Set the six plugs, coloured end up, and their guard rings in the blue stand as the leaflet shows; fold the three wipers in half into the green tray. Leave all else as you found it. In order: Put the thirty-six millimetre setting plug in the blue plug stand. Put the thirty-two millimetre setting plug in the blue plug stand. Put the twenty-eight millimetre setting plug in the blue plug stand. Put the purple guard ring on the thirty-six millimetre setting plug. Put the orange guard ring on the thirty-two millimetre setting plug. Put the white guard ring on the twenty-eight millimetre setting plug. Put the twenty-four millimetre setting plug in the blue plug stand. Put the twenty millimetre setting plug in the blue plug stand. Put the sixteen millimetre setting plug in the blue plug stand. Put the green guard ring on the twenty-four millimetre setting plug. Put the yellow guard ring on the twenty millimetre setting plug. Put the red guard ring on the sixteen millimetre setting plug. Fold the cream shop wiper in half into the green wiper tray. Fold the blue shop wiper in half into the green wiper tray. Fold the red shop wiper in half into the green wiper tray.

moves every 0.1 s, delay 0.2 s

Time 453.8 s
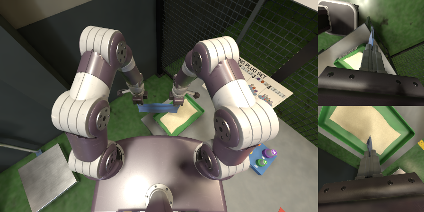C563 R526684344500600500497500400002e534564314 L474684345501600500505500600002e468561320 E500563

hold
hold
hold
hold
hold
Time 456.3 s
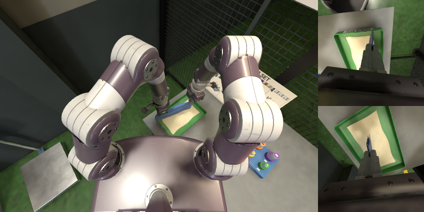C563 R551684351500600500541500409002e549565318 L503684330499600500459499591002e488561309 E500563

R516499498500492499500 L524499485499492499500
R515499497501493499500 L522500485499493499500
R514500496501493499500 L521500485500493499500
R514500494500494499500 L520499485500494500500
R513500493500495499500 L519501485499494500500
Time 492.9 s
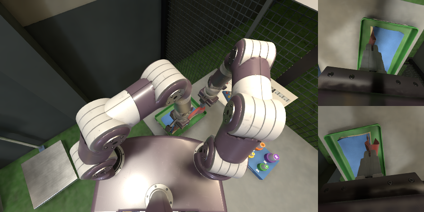C563 R566691347500600500559500420002e559569320 L525691316500600500441499580002e502569300 E500563

L498500499
hold
hold
hold
hold
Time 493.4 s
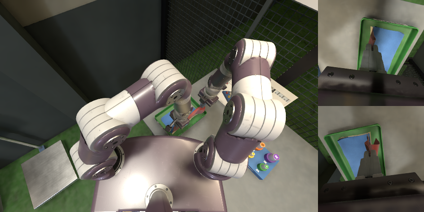C563 R566691347500600500559500420002e559569320 L524691316500600500441499580002e502569300 E500563

hold
hold
R498504501501499500500 L498503500
R497509503 L496508502499500499500
R495513506 L494513506
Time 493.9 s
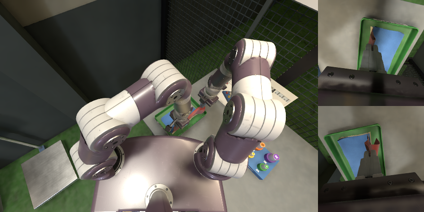C563 R566692347500600500560500420002e559570320 L524692316499600500441499580002e503569300 E500563

R493514509 L492515509
R491514511499500498500 L490514510498500498500
R490512511497500496500 L489512511496500497500
R489511512496500496500 L489512512496500496500
R490511512496500496500 L489512511495500496500
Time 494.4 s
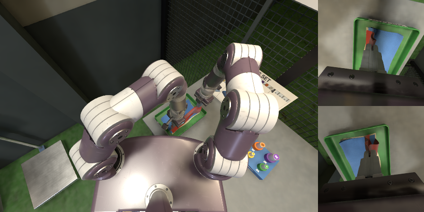C563 R562699352502600497560496420002e556577326 L521699321503600496441505580002e501576307 E500563

R490512511495500496500 L489513511495500496500
R491512510495500496500 L490513511495500496500
R491513510495500496500 L490513510495500496500
R491513510496500496500 L490514510495500496500
R491513510496500496500 L490514511496500497500
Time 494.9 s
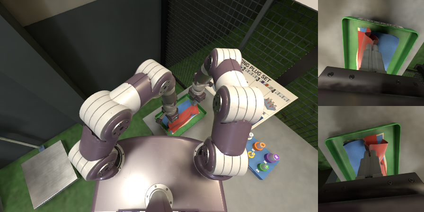C563 R558707358509599487559484421002e550588333 L516706327510599486441517579002e494584315 E500563

R491513511497500496500 L490514511496500497500
R490513511497500497500 L490513511496500497500
R490513511497500497500 L489513511497500497500
R491513511497500497500 L489514511497500497500
R491513511497499497500 L490514511497500498500
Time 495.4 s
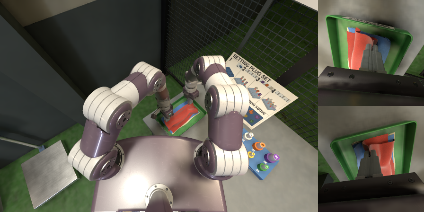C563 R553714364515597479558474422002e544600337 L511714334516596479443526578002e488594323 E500563

R492511509498499498500 L492511509498500498500
R494508506499500499500 L494507506499500499500
L496503502
L498501500
L500500499500500500500
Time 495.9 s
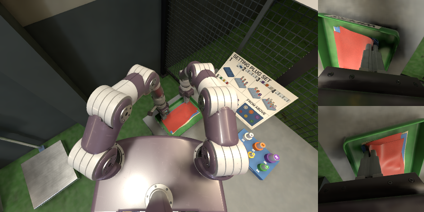C563 R550720368518595475557469424002e541610339 L508720338518595475443531576002e485601327 E500563

L500499499
hold
hold
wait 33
R500499500500500500527 L499499499500500500528
hold
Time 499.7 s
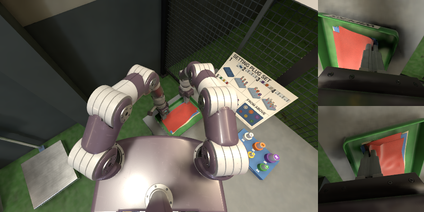C563 R550720369518595476557470424002e541610339 L508720338518595475443531576002e485601327 E500563

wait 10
L500499499
hold
hold
R498496501501500500500 L498496501501500500500
R497491503502501501500 L497492503502500501500
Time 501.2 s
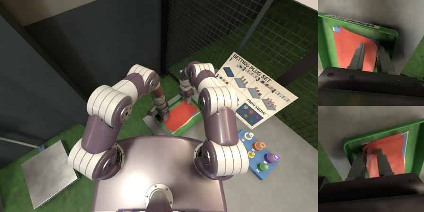C563 R550720369518595476557470424029e541610339 L508720338518595475443531576030e485601327 E500563

R495487504504501502500 L496487504504500503500
R495485503505500503500 L496484504505500504500
R497483502506500504500 L497483502506500504500
R499482500506500505500 L498483500506500505500
R500482499506500505500 L500484499506500505500
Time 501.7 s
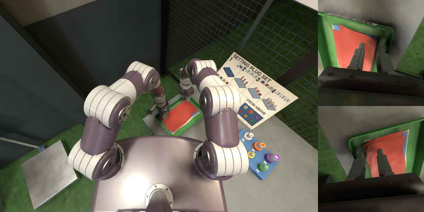C563 R548714371515597482558477422029e542602338 L507714340514597481442524578030e485593325 E500563

R500483499506500505500 L500483499507500505500
R499483499506500505500 L500483499507500505500
R500482498506500505500 L500483499506500505500
R501482496505500504500 L501482497505500504500
R502482495504500503500 L502482495504500503500
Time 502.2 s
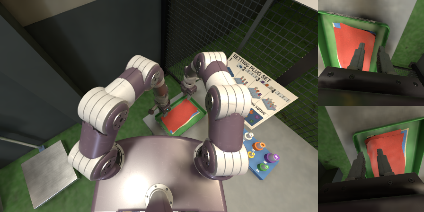C563 R548705371505600494559492420029e545589334 L506705340506600493441509580030e489583320 E500563

R503485496503500502500 L502485495503500503500
R502489496502500502500 L502489496502500502500
R500494497 L501495497
hold
hold
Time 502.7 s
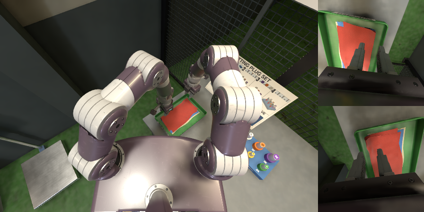C563 R549698370500600500559500419029e548582331 L508698339501600500440501580030e490576316 E500563

L499499499
hold
hold
hold
R499498499 L499499498
hold
